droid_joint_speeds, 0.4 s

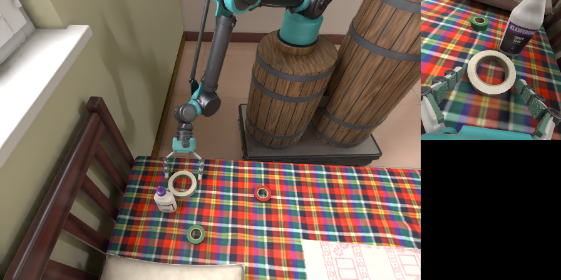R joints -38 72 161 42 59 120, 735 558 21, 6 77 -64, 100 -8 0, 116. Camera 623 991 851, 0 -60 -80, -100 2 -2

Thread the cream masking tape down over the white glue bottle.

[-0.06, 0.04, -0.08, -0.03, -0.03, 0.05, 0.17]
